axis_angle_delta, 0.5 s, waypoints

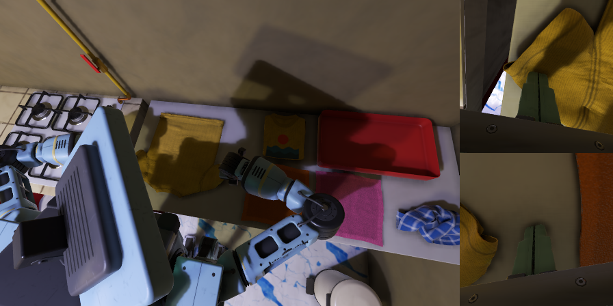R 401 -250 15, 0 0 -100, 1 -100 0, 1. L 402 237 15, 0 0 -100, 0 -100 0, 0. Base. Camera 202 -351 898, 33 16 -93, 17 -98 -11

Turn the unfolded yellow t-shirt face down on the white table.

right position: 0.0 0.2 1.1; rotation: -0.86 0.35 -0.38 0.1; gripper: 0.5
left position: -0.1 0.2 0.0; rotation: 0.83 0.35 0.43 0.1; gripper: 0.5
base: 0.0 0.0 0.0
